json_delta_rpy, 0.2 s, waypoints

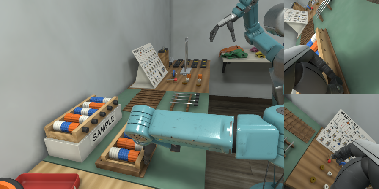R 441 -281 317, 0 0 -100, 100 0 0, 96, tips 15 -12 123, 21 106 124, 4 106 125. L 558 466 37, 17 3 -99, -31 95 -3, 5, tips 16 -33 124, 16 -60 125, 6 -45 62. Base. Camera 323 878 447, 46 -80 -37, -88 -47 -7

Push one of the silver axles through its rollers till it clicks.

{"right": {"position": {"x": -0.3, "y": -0.1, "z": 0.0}}, "left": {"position": {"x": -1.4, "y": 0.6, "z": 1.0}, "rotation": {"roll": 0.0, "pitch": 0.0, "yaw": 0.2}, "grip": 0.00, "thumb": {"thumb_x": 0.5, "thumb_y": -6.5, "thumb_z": -2.5}, "index": {"index_x": 1.0, "index_y": 6.5, "index_z": -2.5}, "middle": {"middle_x": -0.1, "middle_y": 0.4, "middle_z": 0.9}}, "base": {"forward": -0.1, "left": 0.0, "turn_left": 0.0}}
